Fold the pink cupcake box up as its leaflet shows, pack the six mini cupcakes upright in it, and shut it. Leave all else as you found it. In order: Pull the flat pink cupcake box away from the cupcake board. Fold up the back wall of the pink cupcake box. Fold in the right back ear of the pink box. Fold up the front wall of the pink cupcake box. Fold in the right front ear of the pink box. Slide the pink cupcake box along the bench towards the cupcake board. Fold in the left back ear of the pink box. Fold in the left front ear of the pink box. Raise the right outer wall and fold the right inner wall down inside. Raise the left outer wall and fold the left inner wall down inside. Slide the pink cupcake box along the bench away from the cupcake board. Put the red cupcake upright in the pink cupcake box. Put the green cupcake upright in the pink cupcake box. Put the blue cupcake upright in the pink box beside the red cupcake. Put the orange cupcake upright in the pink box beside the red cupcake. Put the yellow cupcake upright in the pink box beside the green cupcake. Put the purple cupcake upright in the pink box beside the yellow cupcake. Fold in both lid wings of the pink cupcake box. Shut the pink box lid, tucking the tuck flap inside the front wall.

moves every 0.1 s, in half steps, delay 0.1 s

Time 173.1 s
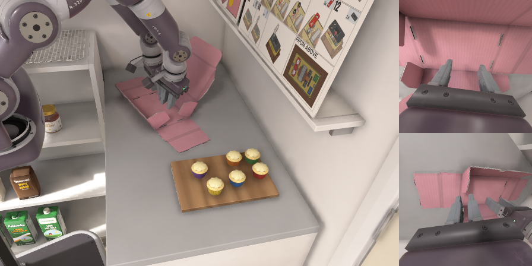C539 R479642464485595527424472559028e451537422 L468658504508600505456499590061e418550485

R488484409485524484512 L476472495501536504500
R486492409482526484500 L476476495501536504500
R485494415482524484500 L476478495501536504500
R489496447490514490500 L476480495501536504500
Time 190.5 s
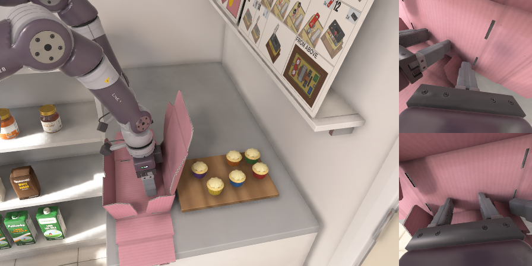C539 R471668403510599503478500597060e435553377 L470664427542585469480542589000e420551439

L432430515505506512500
L422440511509510521500
L414458514509512525500
L407474519505514528500
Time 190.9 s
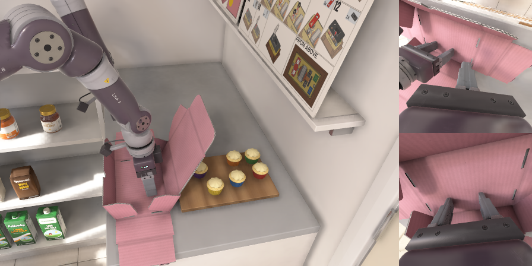C539 R471669403510599502478500597060e435554377 L455650429532591473480535592000e412535438

L399490524501516526500
L397504527499518522500
L407528523496516519500
L420550512497514514500
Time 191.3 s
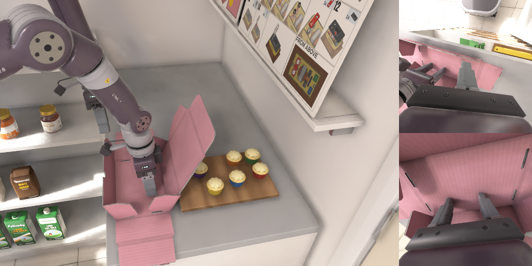C539 R471669403510599502478500597060e435554377 L434649435513595470486531594000e407527443

L439574498499512506500e524558527
L464582491502510501500
L508552507502514497500
L546516524502522492500
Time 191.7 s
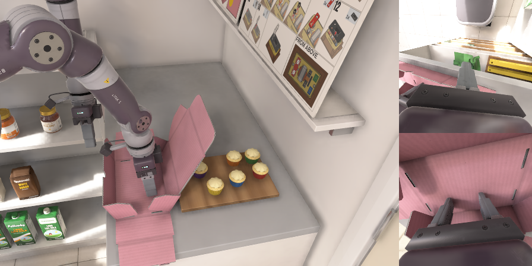C539 R471669403510599502478500597060e435554377 L424664434507595468493532594000e411539448

L559500526503528490500
L557498516503530490500
L553498500504532489500
L548498488504532489500
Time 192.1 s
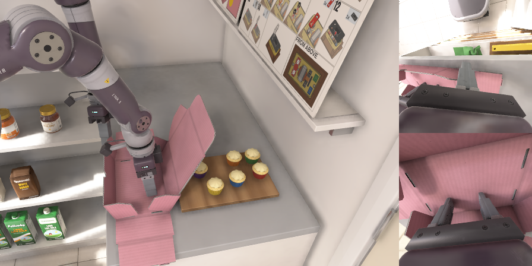C539 R471669403510599502478500597060e435554377 L436665439507595469515530594000e416542450

L539500476501532489500
L534498473502532488500
L526498474504532489500
L523498472504532489500
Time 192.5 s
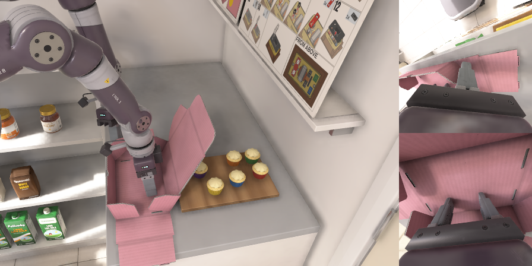C539 R471669403510599502478500597060e435554377 L444665435507595469541526588000e419544446

L518498469501532489500
L515498465501530489500
L508500461502530488500
L503498458502532488500
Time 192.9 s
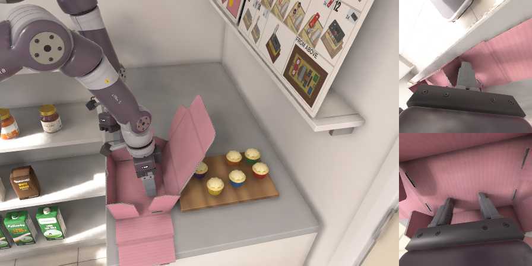C539 R471669403510599502478500597060e435554377 L448665429507595469562520576000e421544441

L497498460501532489500
L495494468503532490510
L500472491509532492508
L507448513515530494514
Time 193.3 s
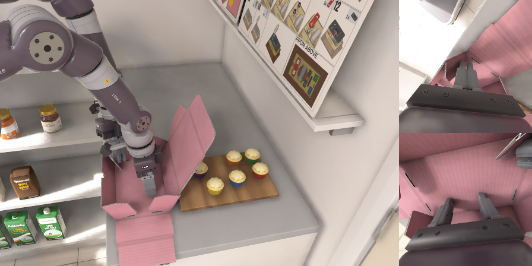C539 R471669403510599502477500597060e435554377 L447664422507595470580513559010e420544435

L502442517520528497500
L490450510522528498522
L475462500522528501500
L464472491525528505521
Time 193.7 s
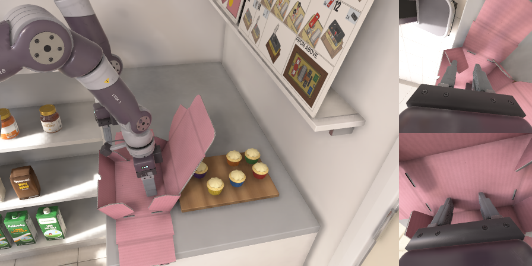C539 R471669403510599502477500597060e435554377 L447652424504598483591503540039e416533431

L461476487526526503500
L461478487524524502500e482470462
L477486492515516502500e490480476
L492496498e499494493
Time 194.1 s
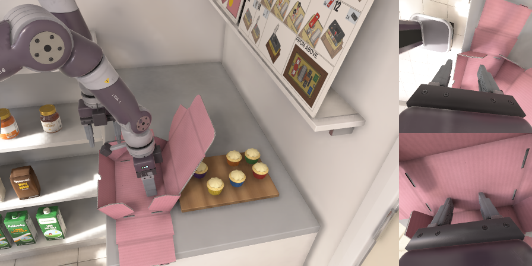C539 R471669403510599502477500597060e435554377 L439647422501600500597499523060e411526423

Le500500500
hold
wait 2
L501500498
hold
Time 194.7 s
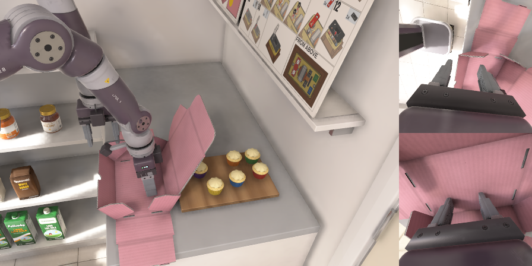C539 R471669403510599502477500597060e435553377 L439647422501600500598499522060e411525422

hold
hold
R501478487503502502483
R501442478507504504462
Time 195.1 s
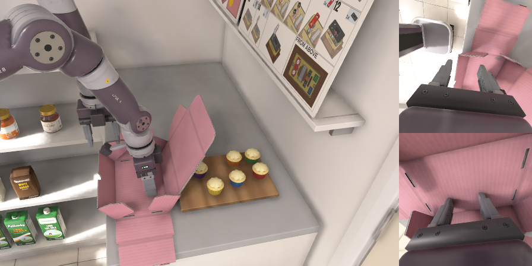C539 R471668403510600503478500597058e435553377 L439647422501600500598499522060e411525422

R498418471509504500500
R489416462505502498478 L496502491
R484420454501502498500 L496530466500502500500
R480428445499502497500 L498562442500504500500
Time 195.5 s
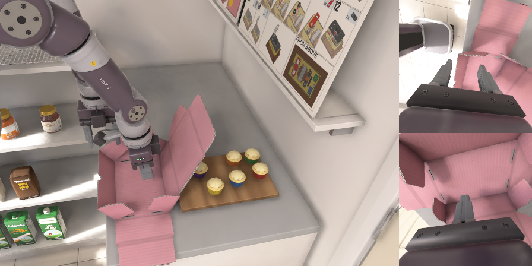C539 R470652397510599507480495598000e432540370 L439648421501600500598499522060e411525422

R476450432501500494500 L500578447500504500500
R469474421503500490500 L503578467500502500490
R459494422507500483500 L502558485
R451502429508498477500 L503532495499500497464
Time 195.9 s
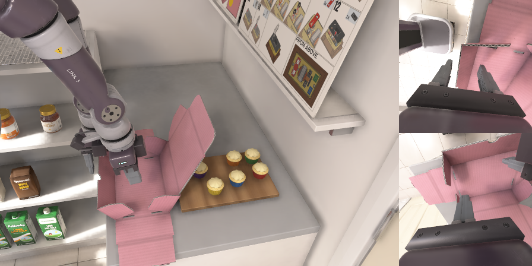C539 R465643382516598510480494598000e426527360 L440665412499600501598501519050e420538414

R446506433508498473500 L512508502
R446508433509498471500 L519500506500500500490
R450508430508500470500 L528500507500500500476
R455510438508502470500 L523500504
